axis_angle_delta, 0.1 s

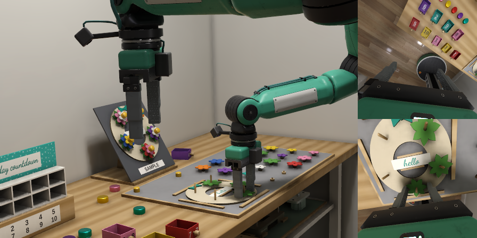R 354 -173 29, 0 0 -100, -41 -91 0, 53. L 467 363 310, 0 0 -100, 0 -100 0, 110. Base. Camera 236 1246 483, 19 -96 -18, -98 -19 -4

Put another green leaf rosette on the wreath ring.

right position: 0.0 0.0 0.0; gripper: 6.8
left position: 0.0 0.0 0.0; rotation: 0.67 -0.75 0.03 0.1
base: 0.0 0.0 0.0
